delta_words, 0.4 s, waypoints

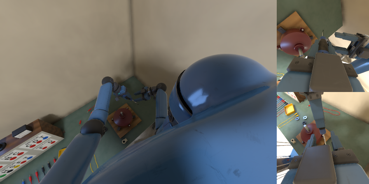R -21 718 438, -82 57 0, -1 -1 100, 52. L -82 714 436, 53 85 1, 85 -53 0, 30. Base. Camera 951, 0 83 56, 100 0 0

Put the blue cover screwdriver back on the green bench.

R left 15 down 11 near 1 tipaway 0 L near 1 tipaway 0 close 10 B500500500
